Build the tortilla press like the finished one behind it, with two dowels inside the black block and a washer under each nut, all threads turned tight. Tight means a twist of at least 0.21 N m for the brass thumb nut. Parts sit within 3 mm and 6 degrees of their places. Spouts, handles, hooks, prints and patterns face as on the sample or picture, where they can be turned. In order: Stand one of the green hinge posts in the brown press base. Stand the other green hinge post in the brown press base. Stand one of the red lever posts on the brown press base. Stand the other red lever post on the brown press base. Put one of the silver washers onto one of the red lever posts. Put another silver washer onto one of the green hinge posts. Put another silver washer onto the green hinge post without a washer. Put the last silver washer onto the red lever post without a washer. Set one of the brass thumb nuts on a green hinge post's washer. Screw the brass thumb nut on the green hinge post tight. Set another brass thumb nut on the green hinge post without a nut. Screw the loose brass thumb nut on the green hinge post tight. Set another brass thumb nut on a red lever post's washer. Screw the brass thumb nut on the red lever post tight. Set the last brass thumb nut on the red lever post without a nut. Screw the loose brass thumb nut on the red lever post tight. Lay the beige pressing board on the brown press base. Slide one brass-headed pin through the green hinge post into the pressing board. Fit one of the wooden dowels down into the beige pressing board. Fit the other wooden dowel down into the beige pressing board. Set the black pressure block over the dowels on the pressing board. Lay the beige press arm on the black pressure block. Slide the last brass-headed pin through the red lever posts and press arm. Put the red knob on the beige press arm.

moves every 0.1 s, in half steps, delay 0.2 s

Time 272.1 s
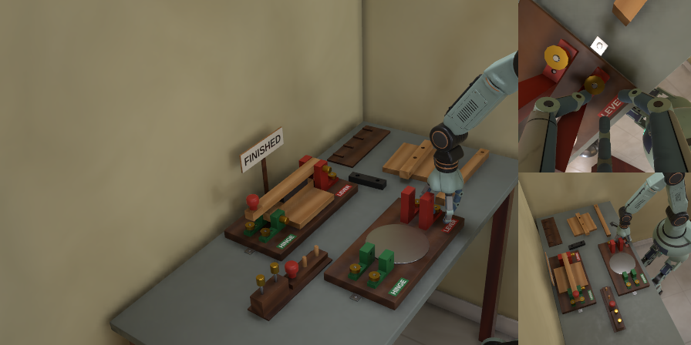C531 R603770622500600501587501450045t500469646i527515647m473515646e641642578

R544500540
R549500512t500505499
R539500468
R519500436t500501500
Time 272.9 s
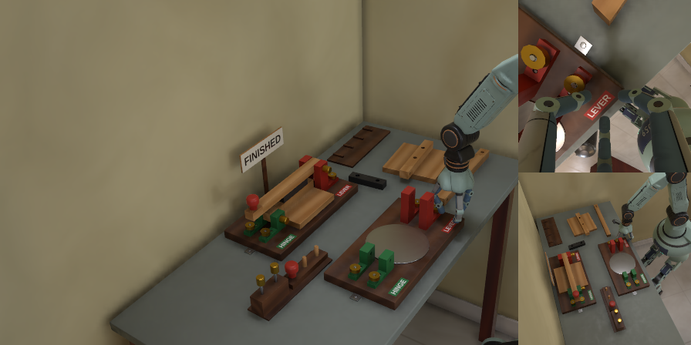C531 R607770619499600502587501450045t500470646i527515647m473515646e643641576

R502500546
R523498553
R544500547
R552502514
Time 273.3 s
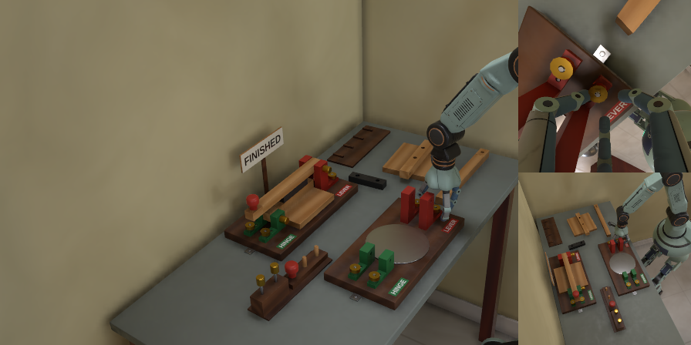C531 R605770627499600501587501451049t500465647i527515647m473515646e640643581

R539498468t500503500
R519498436t500501500
R478500446
R441500470
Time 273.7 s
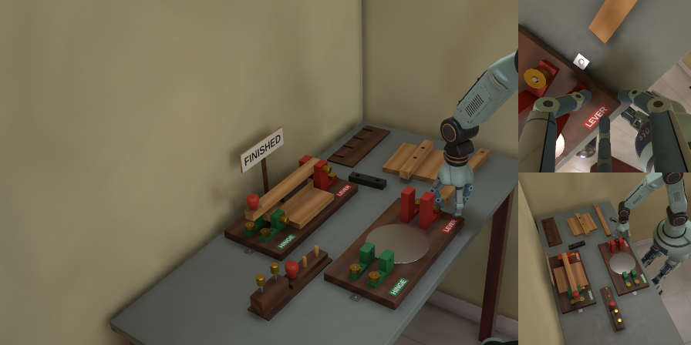C531 R613770623499600501587501450045t500470646i527515647m473515646e644640576

R445502505
R471502534
R502500549
R522500552
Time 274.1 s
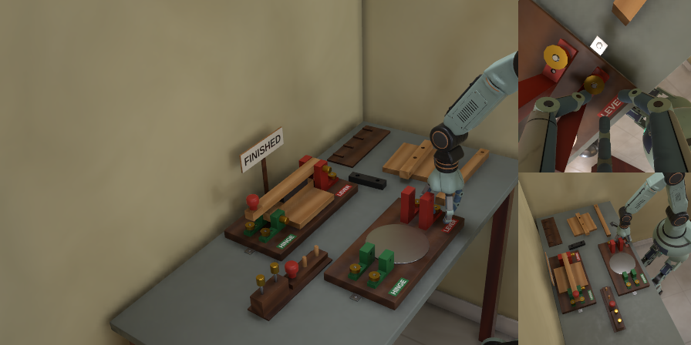C531 R603770622500600501587501450045t500469646i527515647m473515646e640642578

R519500545
R505500529t500504499
R497500512
R498500503
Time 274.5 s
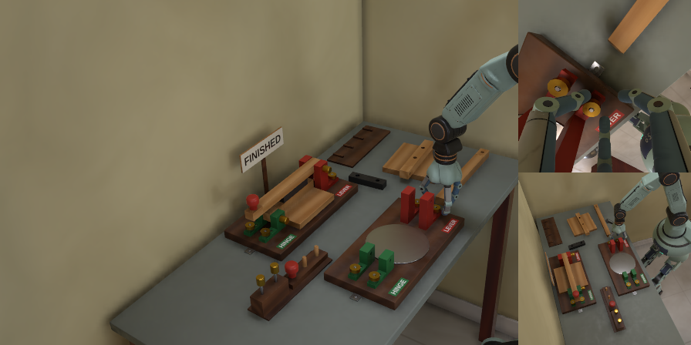C531 R606770631499600501587501450046t500469647i527515647m473515646e639643583

hold
hold
R488502492t500504500i496498500m504498500
R478504486500496500500
R476504485500480500500t500504500i496498500m504498500
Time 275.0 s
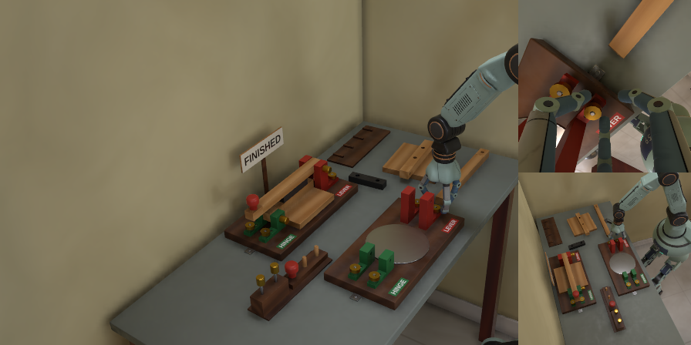C531 R605770632499600501587501450045t500469646i527515647m473515646e639644583

R481502488500462500500i497498499m503498499
R492500495500454500500t500506498i492495497m508495497
R498500499500456500500t500502499i497498499m503498499
R500500500500472500500t500506498i492495497m508496497
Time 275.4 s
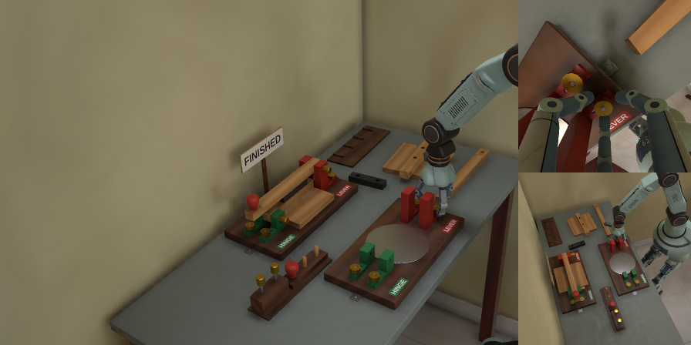C531 R601770629499600501595501468035t500474646i522513646m478513646e638644582

Rt500509497i489494495m512493495
Rt500498502i504502502m497502502
Rt500494503i506504503
Rt500493503i507504503m495504503
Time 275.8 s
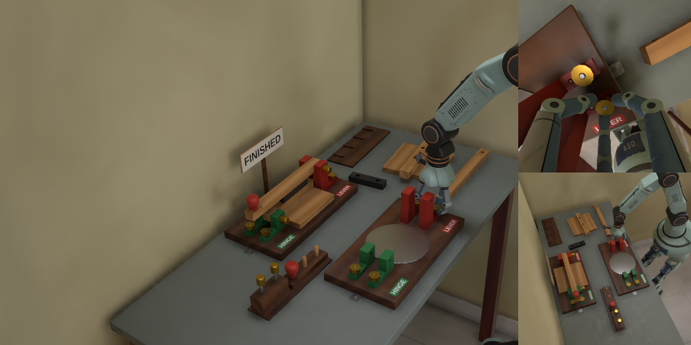C531 R601771629499600501599501484023t500481644i517509644m482510645e638644582

Rt500497501i503502501m497502501
Rt500506500i495497500m505497500
hold
Rt500506499m506497499
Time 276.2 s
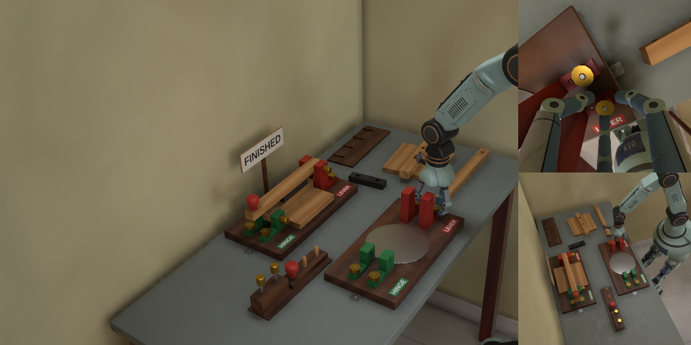C531 R601770629499600501599501484036t500475647i523513647m477513647e638644582

Rt500506499i495497499m501499499
Rt500505500i499499500
Rt500504498i494497497m508496497
Rt500511494i484491491m518490491
Rt500514492i480488488m522487488
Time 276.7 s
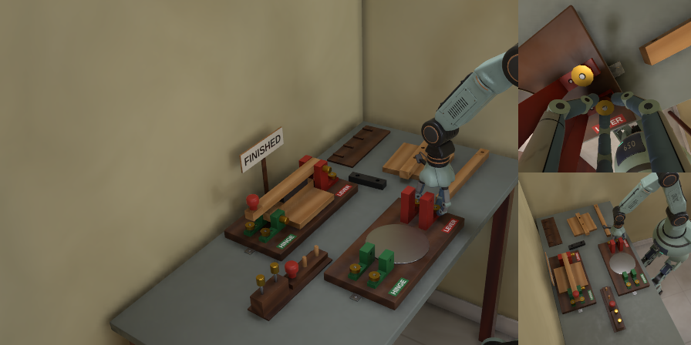C531 R601770629499600501599501484023t500482647i517510647m482511647e638644582

R500500500i481490489
R500500500500508500500
R500500500500518500500m520488489
R500500500500520500500t500514493i479491489m521487488
R500500500500520500500t500516491i476491486m522484485
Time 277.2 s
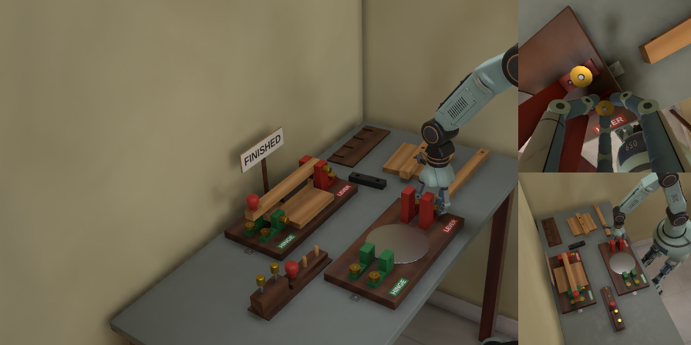C531 R601771629499600501597501478021t500483646i517507646m483511647e638644583

R500500500500520500500t500518490i473490484m524482483
R500500500500520500500t500519489i472490483m524481482
R500498500500522500500m524480483
R500498500500522500500i471491483m523479483
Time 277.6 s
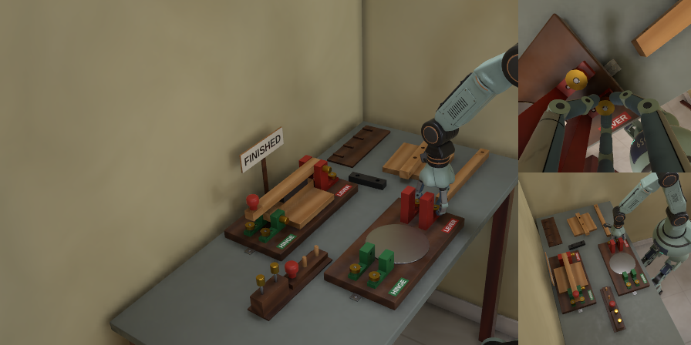C531 R601771628499600501593501464020t500483646i518507646m485513646e637644583

R499498502500522500500
R499498502500522500500i470492483m520478484
R501500503502522501500
R501498503502520501500i469493483m519475484
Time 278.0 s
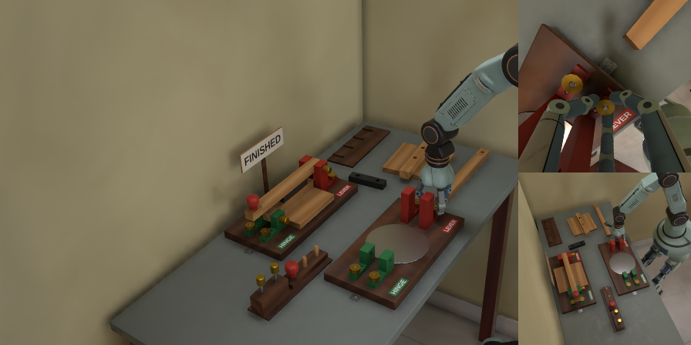C531 R601771628500600501586501449021t500483646i518506646m487514646e637644583

R500498500500514500500i469494482m518474483
hold
Ri469495482m517473483
hold
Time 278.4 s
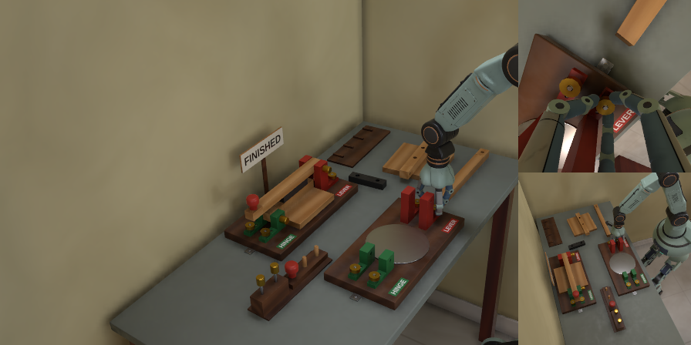C531 R601771628500600502581501442021t500483646i518507646m486513646e638644582

Rt500515492i476492487m517480487
Rt500505498i491498497m505493497
R501498503t500499500i501500500m500501500
Rt500497500i502502500m497502500
Rt500496500i503502500m496501500
hold
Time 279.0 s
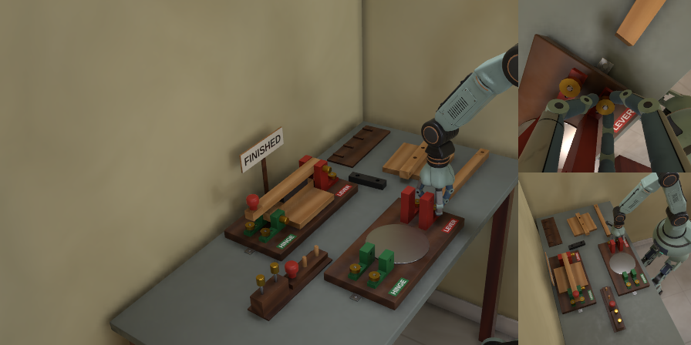C531 R601770629499600502581501441025t500480646i519507647m485516647e638644582

Ri502501500
hold
R500502500500498500500t500499500i500502500m498498500
R500502500500486500500i500503500m498497500
R500500500500470500500t500499500m497497500
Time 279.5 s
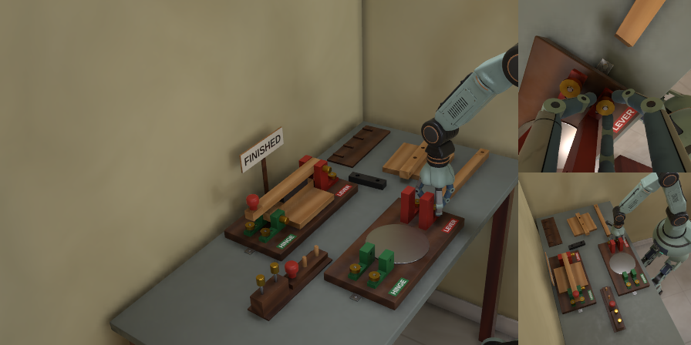C531 R601770629499600502581501441030t500477646i522509646m482516646e638644582

R500500500500458500500t500499500i500502500
R500500500500452500500
R500500500500454500500
R500500500500464500500
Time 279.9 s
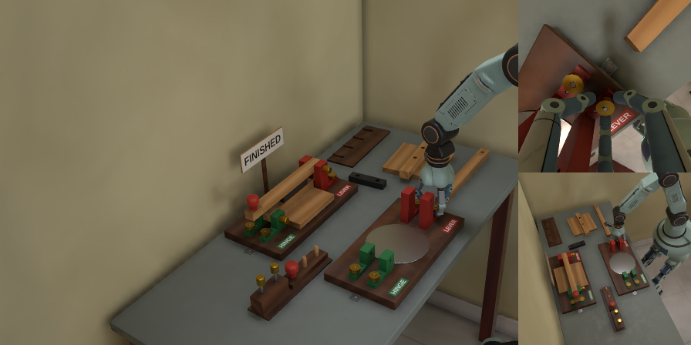C531 R601771629499600502593501463032t500476646i521512647m479513646e638644583

R500500500500480500500
hold
hold
Rt500504500i496498500m504497500
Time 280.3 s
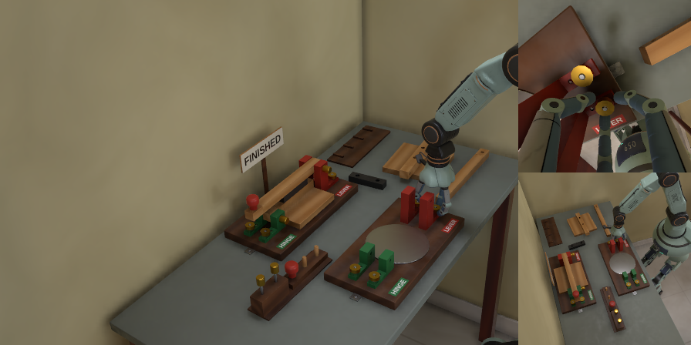C531 R601771629499600502599501484032t500476646i521512647m479513646e638644582

hold
Rt500504500i495498500
Rt500504500i495498500m499500500
Rt500504500i495498500m499500500
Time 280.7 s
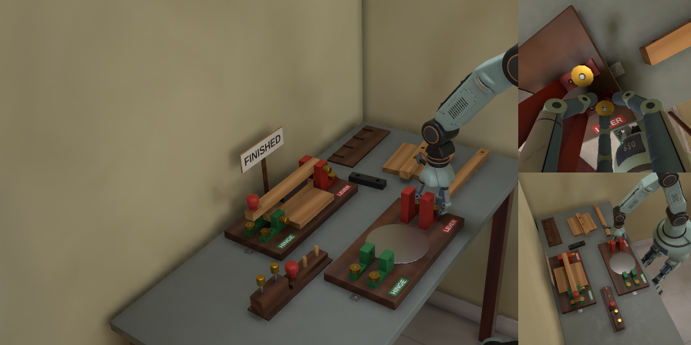C531 R601771629499600502599501484026t500480646i518510647m481511647e638644582

Rt500504501i500500499
Rt500507497i489493494m513493494
Rt500514492i480488488m522487488
Rt500516490i477487486m523486486
R500500500500504500500i478489487m522487487
R500498500500510500500t500515492
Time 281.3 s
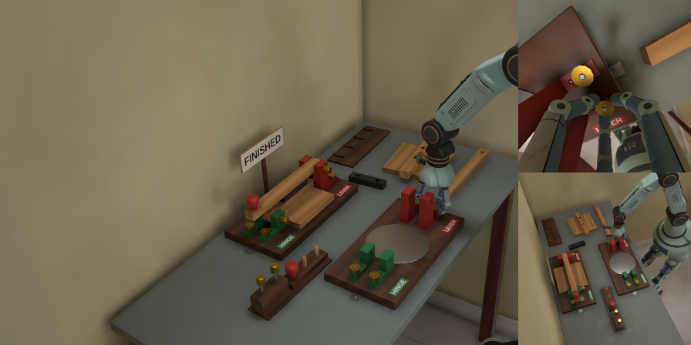C531 R601771629499600502599501484020t500483646i516508646m483510646e638644583

R500498500500512500500
R500498500500510500500t500516491i477490486m522486486
R500498500500510500500t500518490i474489484m525484484
R500498500500512500500t500520488i471488481m527482481
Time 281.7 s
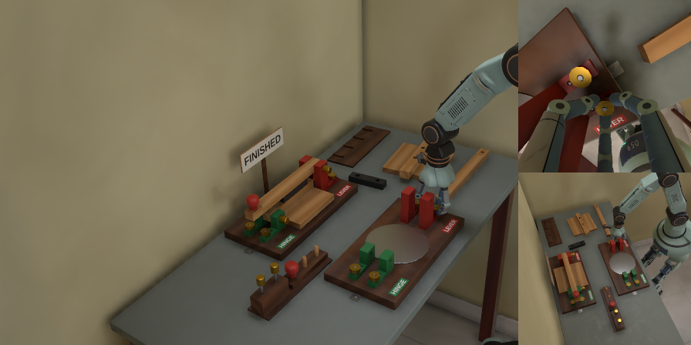C531 R601771629499600501597501478020t500483646i516507646m483511646e638644583

R500498500500512500500t500521488i469488480m528481480
R500498500500512500500m527480480
R500498500500512500500i469489479
R500498500500512500500
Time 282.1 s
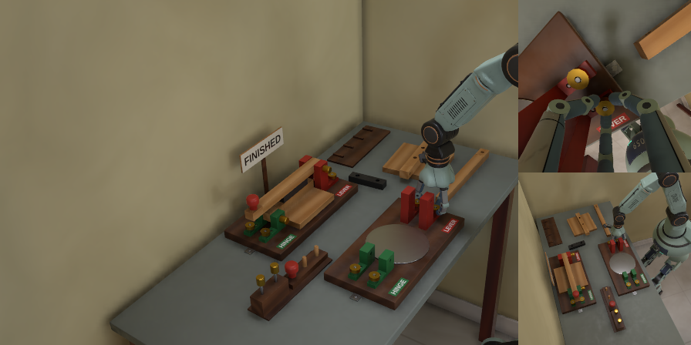C531 R601771629499600501595501470020t500484645i516506646m484512646e637644583

R500498500500512500500i468491479m525478480
R500498500500512500500
R500498500500512500500i467492479m524477480
R500498500500512500500
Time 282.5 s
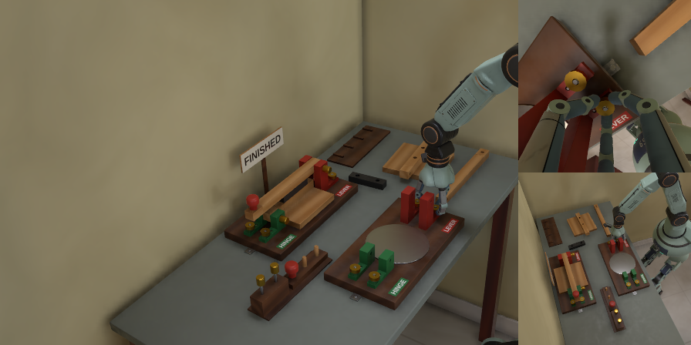C531 R601771629500600501592501462020t500484645i517505646m485513646e637644583

R500498500500514500500i466494479m524475480
R500498500500514500500
R500498500500514500500i465495479m523474480
R500498500500512500500
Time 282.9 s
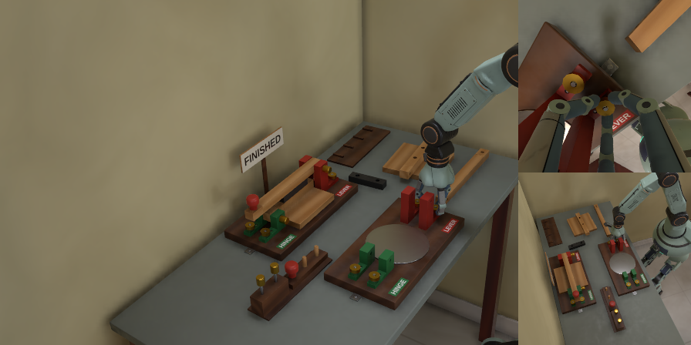C531 R601771629500600501589501454020t500484645i517505646m485514646e637644583

R500498500500512500500i465496479m522473480
R500498500500514500500
R500498500500514500500t501521488i464497479m522472480
R500498500502514501500
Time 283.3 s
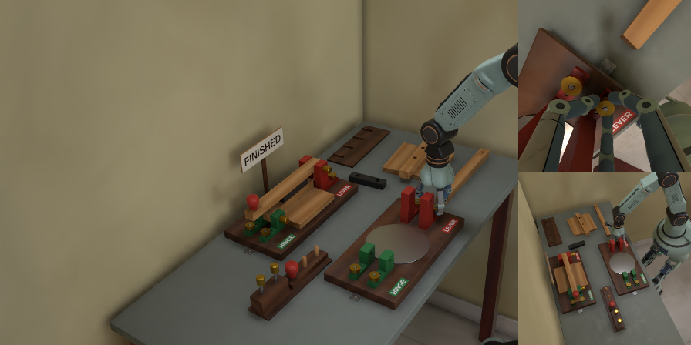C531 R601771629500600501585501447020t500484645i517505646m485514646e637644583

Rt501521488i464498479m521471480
hold
Rt501521487i464498479m521470479
hold
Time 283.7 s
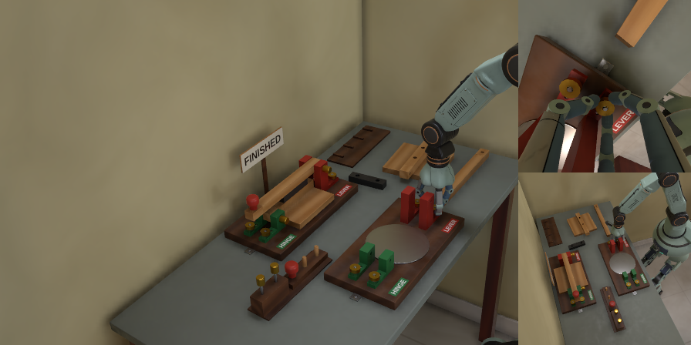C531 R601771629500600502582501442020t500484645i517506646m485514646e638644583

Rt501522487i468491480m521469479
Rt501522487i474485481m521471479
hold
Rt501522487i475484482
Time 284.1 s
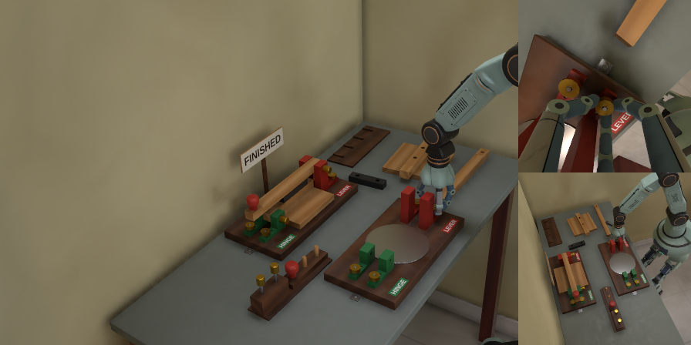C531 R601771628500600502582501442020t500482646i510515645m484511646e638644582

Rt501517491i481488488m520479485
Rt500506497i493496496m506493496
Rt500499500i500501500m499501500
Rt500497500i502502500m497501500
Rt500496500i502502500m496501500
hold
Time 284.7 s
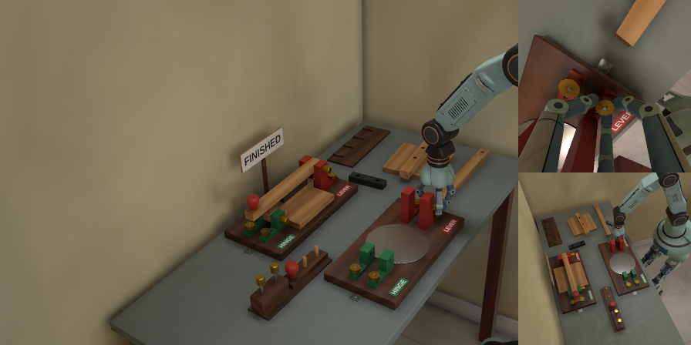C531 R601771629500600502581501442025t500480646i513516646m483514646e638644582

Rt500499500m498499500
hold
R500500500498498499500m501499500
R500500500498486499500
R500500500500472500500m501500500
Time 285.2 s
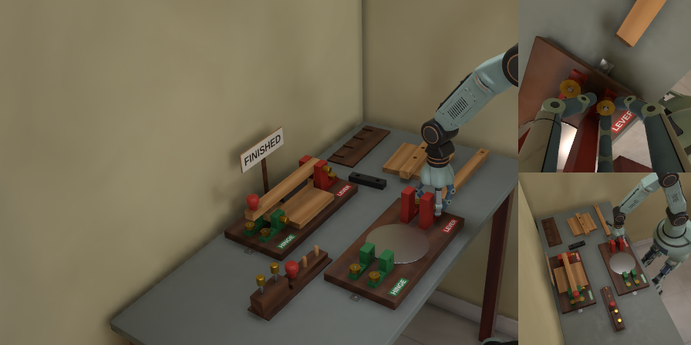C531 R601770629500600502581501441029t500478646i514517646m480513646e637644583

R501500498500458500500
R501500498500450500500
R500500500500454500500t500499500i503499500m500499500
R500500500500464500500i505497500m499499500
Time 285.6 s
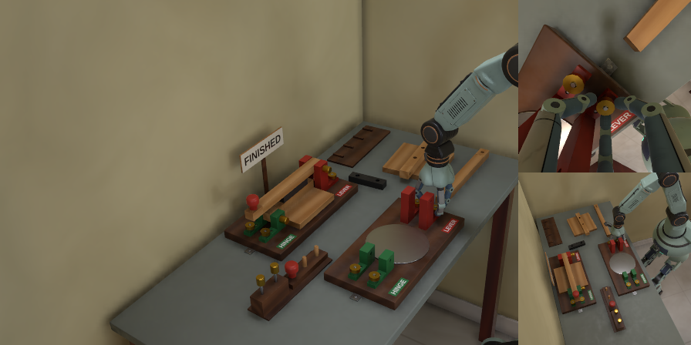C531 R601770629500600501593501463029t500478646i514517646m481513646e638644582

R500500500500480500500t500498500i506496500m498499500
Rt500498501
Ri503498501
hold
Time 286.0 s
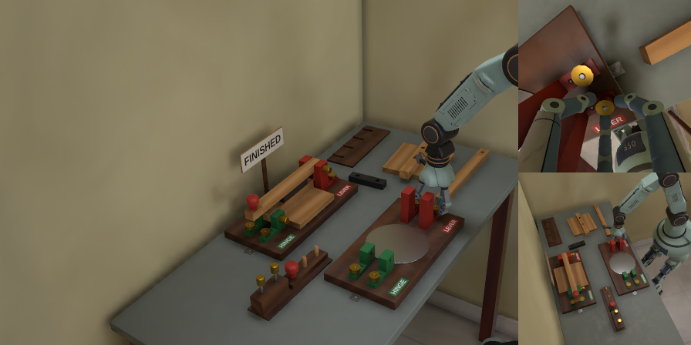C531 R601770629500600502599501485031t500477646i519514646m480512646e638644582

Rt500505500i497497500m504498500
Ri496497500
Rt500505500i496497500m504498500
Rt500505500i496497500m499500500
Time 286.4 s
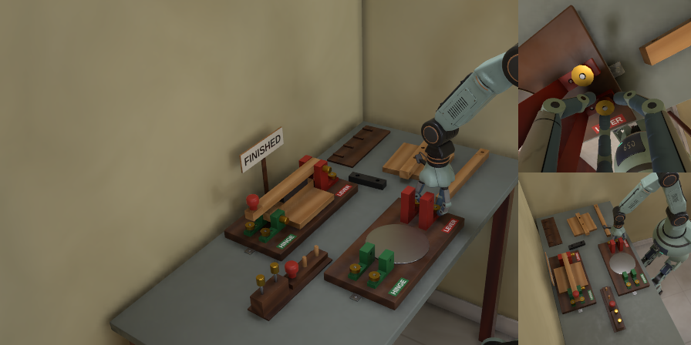C531 R601770629500600502599501484027t500479647i519511647m481511647e638644582

Rt500505500i495497500m499500500
Rt500504498i495497497m506496497
Rt500510495i487493493m516491493
Rt500515492i481489488m521488488
R500500500500502500500m520489489
R500500500500508500500t500514493
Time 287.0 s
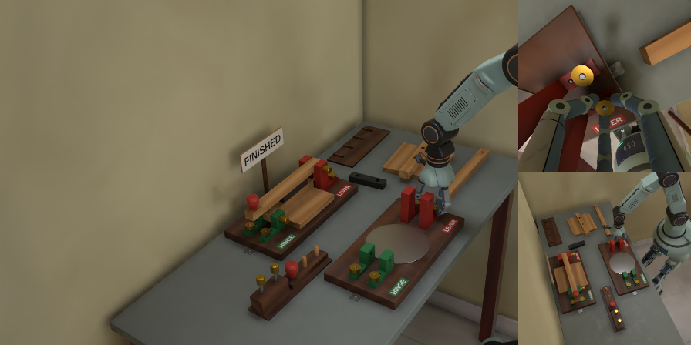C531 R601771629499600502599501484021t500483646i516509646m483510646e638644582

R500500500500516500500i482491490
R500500500500520500500m519489490
R500500500500520500500
R500500500500520500500
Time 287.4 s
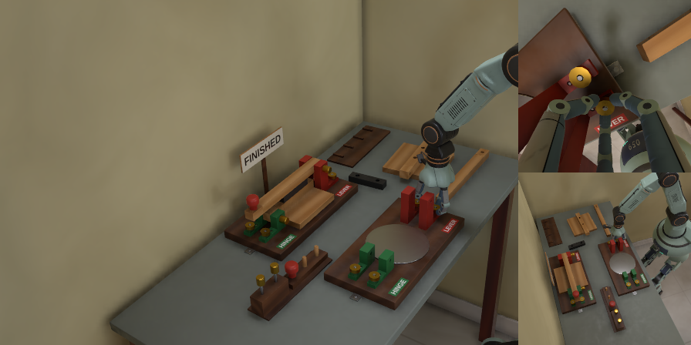C531 R601771629500600501597501474020t500483646i516507646m484511646e637644583

R500500500500520500500t500515492i477492487m519485488
R499500502500522500500t500517491i474492485m521483486
R499500502500522500500t500519489i472492483m522481484
R500498500500520500500i471492483
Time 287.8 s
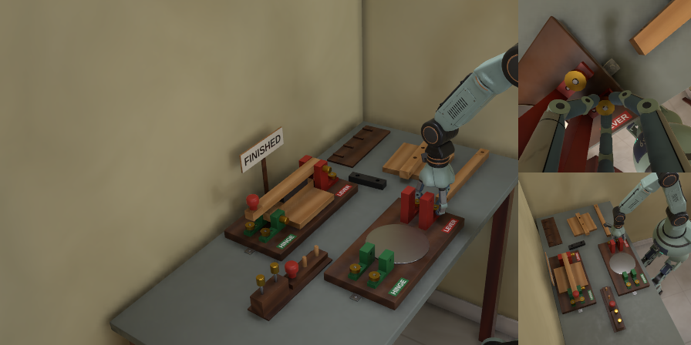C531 R601771629500600501591501459020t500484646i517506646m485513646e637644583

R500498500500520500500t500518490i471493483m521479484
R500500500500522500500i470495483m521478484
R500498500500520500500
R500498500500512500500i469497483m519476484
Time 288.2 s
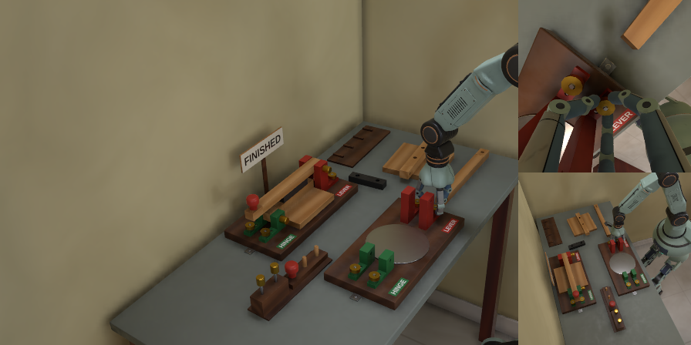C531 R601771629500600501584501446019t500484645i517504646m486514646e637644583

R500500500502506501500m518474483
Ri468499483m518474484
R500498500500502500500
Ri468500483m517473483
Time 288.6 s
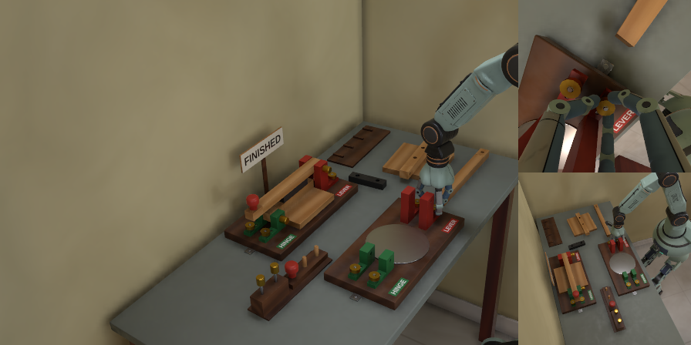C531 R601771629499600502581501442020t500484645i517504646m487514646e637644583

hold
Rt501518490i468501483m517471483
Rt501518490i467502483
hold
Rt501518491i467503483m516470483
hold
Rt501518490i467503483m516469482
R498498499
hold
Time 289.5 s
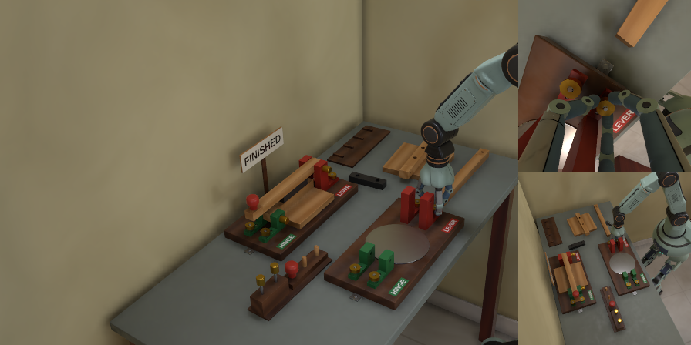C531 R601771629500600501582501442020t500484645i517505646m486514646e637644583

Rt501509496i483497492m512485492
Rt500500501i499500500m501500500
Rt500498500i502501500m498501500
Rt500496500i503503500m495501500
Rt500496499
Ri501503500
Rm499500500
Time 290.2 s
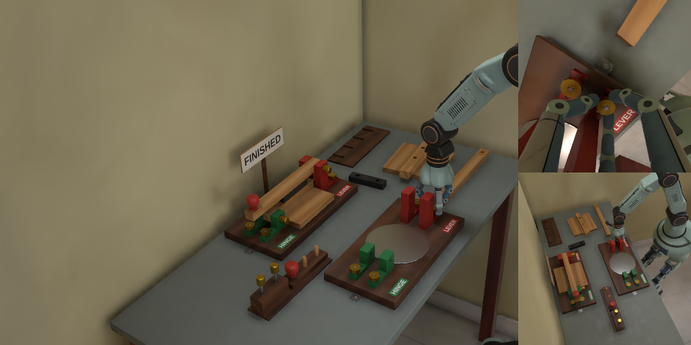C531 R600770629500600502581501441027t500481646i521505646m483516646e637644582

hold
R500500500500492500500
R500500500500478500500t500498501i500502500m499498500
R500500500500464500500i500503500m498497500
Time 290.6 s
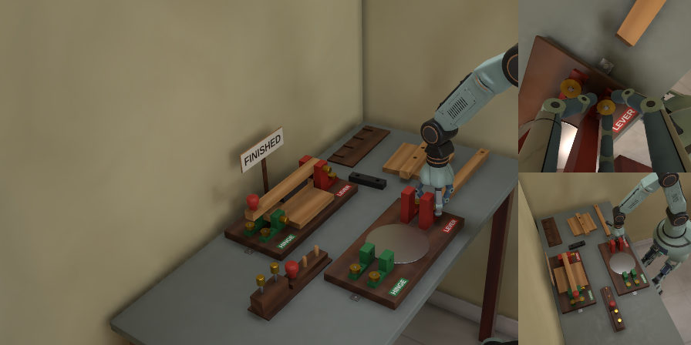C531 R600770629500600502582501443030t500479645i521508646m482516646e638644582

R500500500500454500500t500498501i500504501
R500500500500452500500i500503500
R500500500500458500500t500499500i500502500
R500500500500472500500m499499501
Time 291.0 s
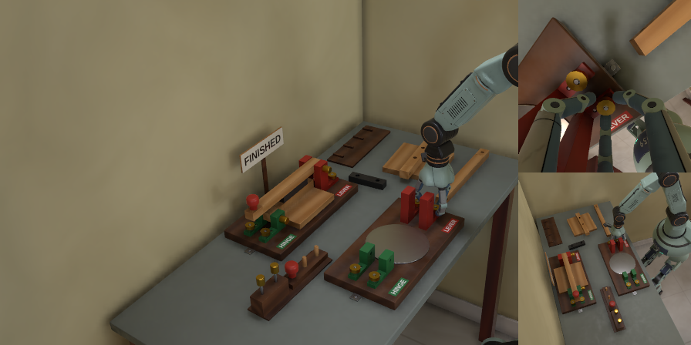C531 R600770629499600502596501472032t500477647i521511647m480513646e638644582

hold
hold
hold
Rt500505500i496498500m505497499
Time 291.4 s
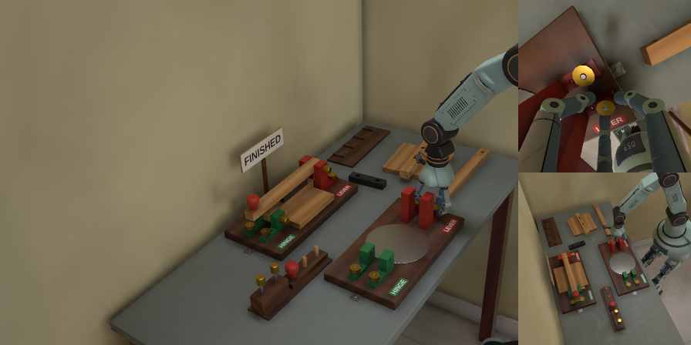C531 R600770629499600502599501484033t500476646i521512646m479512647e638644582

hold
Rt500505500i496498500m505497500
Rt500505500i496498500m500500499
Rt500505500i496497500m499500500
Rt500504498i495497497m507496497
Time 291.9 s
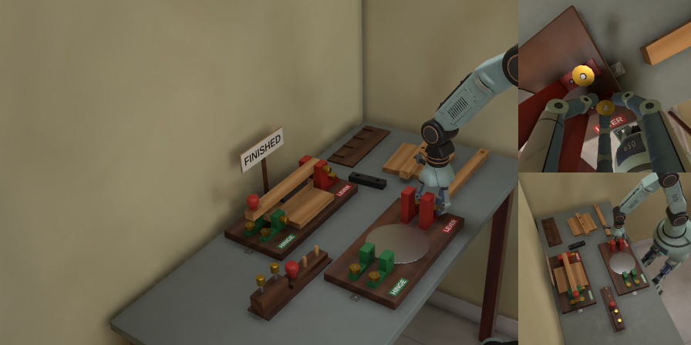C531 R600770629499600502599501484024t500482647i517510647m481511647e638644582

Rt500510495i486492492m518490492
Rt500516491i479488486m525486486
R500500500500502500500
R500498500500506500500m523487487
R500498500500510500500t500517490i477488485m525486484
R500498500500512500500t500515492i479490488m522487487
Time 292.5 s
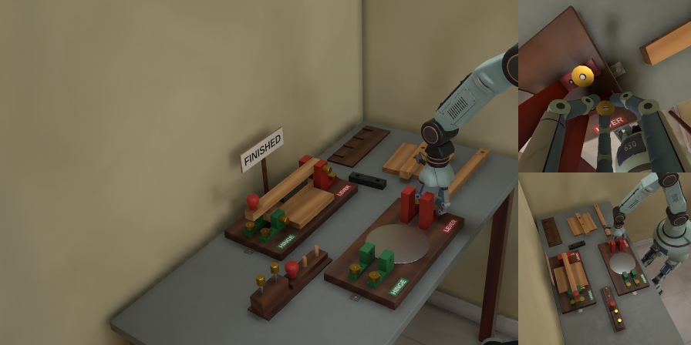C531 R600770629499600501598501482020t500484646i516508646m483510646e638644582

R500498500500512500500i479491488
R500498500500510500500m522486487
R500498500500510500500
R502498501500512500500t500517491i475491485m524483484
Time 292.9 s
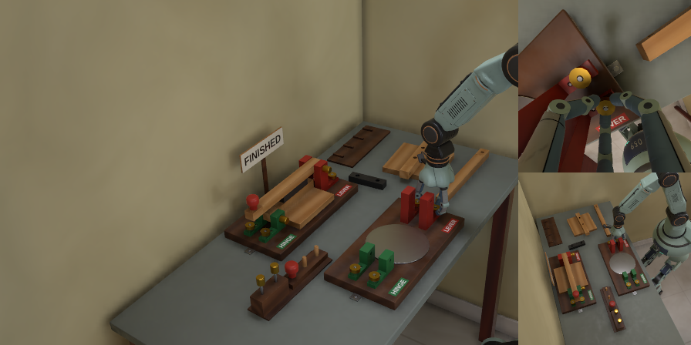C531 R600771629499600501596501474020t500484646i517508646m484511646e637644583

R502498501500512500500t500519489i472490483m526482482
R500498500500512500500t500521488i470489481m528480479
R500498500500512500500i469490480
R500498500500512500500m527479479
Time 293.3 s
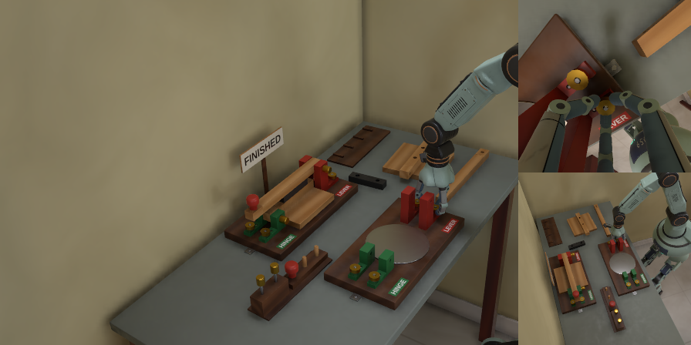C531 R600771629500600501594501465019t500484645i517506646m485512646e637644583

R500498500500512500500i468491480m527478479
R502498501500512500500
R502498501500512500500i468493480m526477479
R500498500502512501500
